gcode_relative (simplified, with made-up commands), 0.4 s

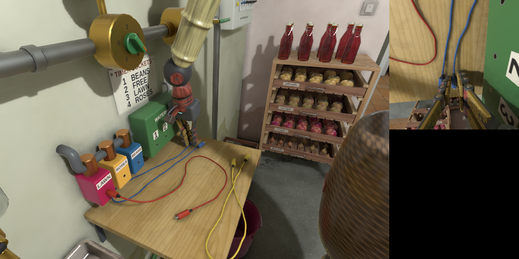R 638 16 28, 3 -22 -97, 100 8 1, 14. Camera 264 543 464, 48 -71 -52, -84 -55 -3

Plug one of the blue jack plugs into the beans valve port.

G91 G1 X-7.8 Y27.8 Z35.6 A3.5 B-5.1 C12.2 S0.5
